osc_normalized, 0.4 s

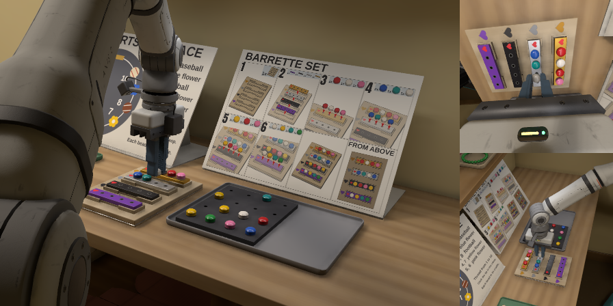R 475 510 59, -1 0 -100, 91 42 -1, 16. Camera -9 -343 419, 58 75 -31, 80 -59 8

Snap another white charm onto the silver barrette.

[0.002, 0.003, -0.100, 0.000, 0.000, 0.000, 0.99]
